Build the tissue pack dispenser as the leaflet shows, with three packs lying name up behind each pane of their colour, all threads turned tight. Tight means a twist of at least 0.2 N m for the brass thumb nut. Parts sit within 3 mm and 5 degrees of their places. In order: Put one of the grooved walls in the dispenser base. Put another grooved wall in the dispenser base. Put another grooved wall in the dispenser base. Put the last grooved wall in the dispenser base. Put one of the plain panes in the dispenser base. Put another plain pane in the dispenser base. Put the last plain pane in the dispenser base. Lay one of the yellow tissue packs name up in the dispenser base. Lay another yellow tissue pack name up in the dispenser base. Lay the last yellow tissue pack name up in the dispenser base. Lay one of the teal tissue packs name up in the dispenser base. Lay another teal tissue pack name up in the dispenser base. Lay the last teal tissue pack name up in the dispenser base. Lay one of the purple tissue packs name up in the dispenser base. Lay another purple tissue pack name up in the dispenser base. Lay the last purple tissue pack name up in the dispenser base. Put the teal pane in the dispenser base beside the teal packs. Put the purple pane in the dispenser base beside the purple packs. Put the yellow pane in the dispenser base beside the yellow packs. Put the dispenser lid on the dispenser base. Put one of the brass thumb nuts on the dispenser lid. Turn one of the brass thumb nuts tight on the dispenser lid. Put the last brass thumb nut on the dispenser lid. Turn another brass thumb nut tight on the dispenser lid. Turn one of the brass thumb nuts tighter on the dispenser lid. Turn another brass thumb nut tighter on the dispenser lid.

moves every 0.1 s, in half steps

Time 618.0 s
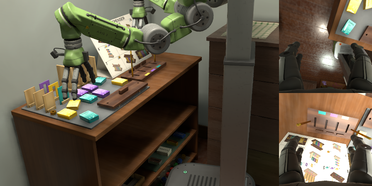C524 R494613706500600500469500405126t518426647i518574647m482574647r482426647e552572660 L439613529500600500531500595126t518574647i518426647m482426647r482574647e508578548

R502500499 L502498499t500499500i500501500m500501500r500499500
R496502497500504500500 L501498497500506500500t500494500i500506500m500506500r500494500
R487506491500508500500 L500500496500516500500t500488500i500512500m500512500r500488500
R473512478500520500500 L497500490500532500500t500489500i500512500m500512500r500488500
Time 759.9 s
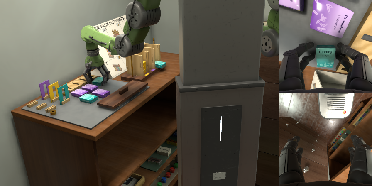C524 R592628612500600500400500498126t518426647i518574647m482574647r482426647e616586541 L435659657502600505406500533059t518538647i518462647m482462647r482538647e483595595

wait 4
L501498497
hold
hold
hold
Lt500494500i500505500m500506500r500494500
Lt500490500m500510500r500489500
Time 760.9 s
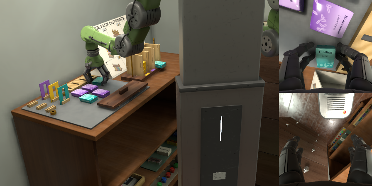C524 R592628612500600500400500498126t518426647i518574647m482574647r482426647e616586541 L435660657502600505406500533055t518535647i518464647m482465647r482536647e483595595

Lt500495500i500505500m500505500r500495500
Lt500495500i500505500m500505500r500494500
Li500506500m500504500
Lt500497499i500504499m500505499r500494499
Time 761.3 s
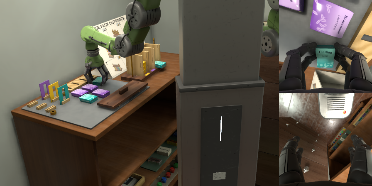C524 R592628612500600500400500498126t518426647i518574647m482574647r482426647e616586541 L435660657502600505406500533042t518528647i518470647m482470647r482530647e483595595

Lt500495499i500505499m500507499r500492498
Li500505499
L503490496m500506499
L503478496t500498500r500495499
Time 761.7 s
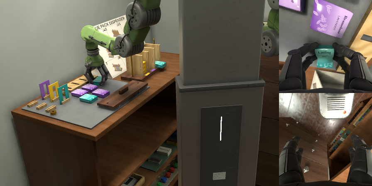C524 R592628612500600500400500498126t518426647i518574647m482574647r482426647e616586541 L435658657502600505406500533034t518525646i518475646m482474647r482525646e483595594

L510458502500492500500r500496500
L523436511500482500500m500503499r500497500
L539422521500472500500i500499500
L549420527502466499500m500503500
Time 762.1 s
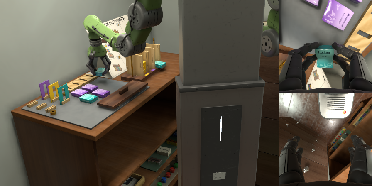C524 R592628612500600500400500498126t518426647i518574647m482574647r482426647e616586541 L440645660500600506402499519033t518524646i518475646m482474646r482525647e485594595

L557424530502462499500m500502500r500498500
L562428534502460499500
L564432539499460498500
L566436543499462498500
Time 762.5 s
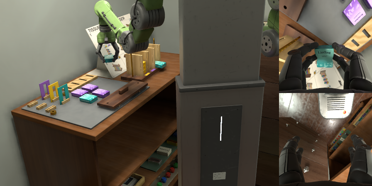C524 R592628612500600500400500498126t518426647i518574647m482574647r482426647e616586541 L453631668499600507401499490034t518524646i518474646m482473647r482525647e488593599

L570442546502464499500
L577450547502464499500r500498499
L580456549502464499500
L585462549502466499500
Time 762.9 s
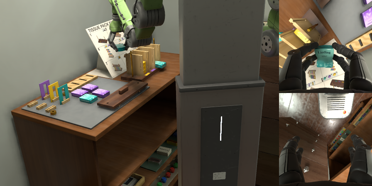C524 R592628612500600500400500498126t518426647i518574647m482574647r482426647e616586541 L469621679497600507407499464034t518524646i518474646m482473647r482525647e493589606

L588470546502468499500
L590478542502468499500
L593484539502466499500
L596488535502466499500
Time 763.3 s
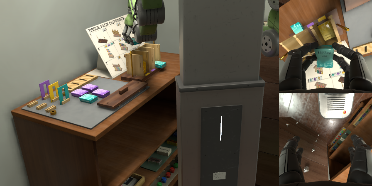C524 R592628612500600500400500498126t518426647i518574647m482574647r482426647e616586541 L488617688495600507418500443034t518524646i518474646m482473647r482525646e500586613

L597492534502464499500
L598496532500464500500
L599500529500466500500
L598506527503466501500
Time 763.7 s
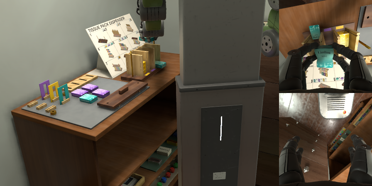C524 R592628612500600500400500498126t518426647i518574647m482574647r482426647e616586541 L508617695492600505435499424034t518524646i518474646m482473647r482525646e509583619

L589516523502468499500
L573526517502472499500
L550532511502480499500
L522532505
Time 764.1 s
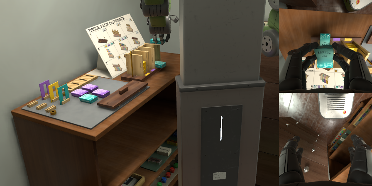C524 R593629612500600500400500498126t518426647i518574647m482574647r482426647e616586541 L522623699491600504450499414034t518524646i518474646m482473647r482525646e517581623

L504522498
L496510497
hold
hold
hold
